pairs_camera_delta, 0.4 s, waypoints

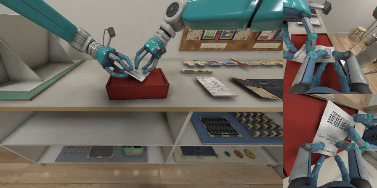R -3 -119 420, -58 67 47, -64 -73 26, 40, tips 0 -26 123, 27 0 123, 0 27 123, -27 0 123. L -52 -86 358, 83 55 -1, 13 -21 -97, 20, tips 0 16 123, 17 0 123, 0 -17 124, -16 0 124. Base. Head 0 38. Camera 1057, 0 -79 -62

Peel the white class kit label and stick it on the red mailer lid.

R: position x=+4 y=+9 z=+7 rotation rx=-0.4 ry=+0.4 rz=-0.3 grip=+8 thumb thumb_x=+0 thumb_y=-8 thumb_z=+2 index index_x=+1 index_y=+0 index_z=+0 ring ring_x=-17 ring_y=+0 ring_z=+4 | L: position x=+0 y=+0 z=+2 rotation rx=-0.1 ry=+0.0 rz=+0.0 grip=-16 thumb thumb_x=+0 thumb_y=-8 thumb_z=+0 index index_x=-9 index_y=+0 index_z=+0 middle middle_x=+0 middle_y=+9 middle_z=+0 ring ring_x=+9 ring_y=+0 ring_z=+0 | base forward=+0 left=+0 turn_left=+0.0
